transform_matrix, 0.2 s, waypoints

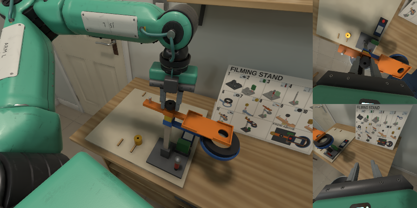R 441 -290 274, 55 56 -62, 71 -71 0, 36. L 408 192 304, -1 1 -100, 37 -93 -1, 31. Base. Head 34 42. Camera 122 46 599, 61 42 -67, 56 -83 0
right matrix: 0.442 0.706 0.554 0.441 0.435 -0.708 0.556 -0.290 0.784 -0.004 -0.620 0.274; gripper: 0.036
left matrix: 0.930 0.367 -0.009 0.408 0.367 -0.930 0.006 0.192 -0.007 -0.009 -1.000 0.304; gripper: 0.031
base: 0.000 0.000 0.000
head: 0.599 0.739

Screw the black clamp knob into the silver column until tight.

right matrix: 0.442 0.706 0.554 0.441 0.436 -0.708 0.555 -0.290 0.784 -0.004 -0.621 0.274
left matrix: 0.996 -0.092 -0.004 0.408 -0.092 -0.996 0.002 0.193 -0.004 -0.002 -1.000 0.303; gripper: 0.020
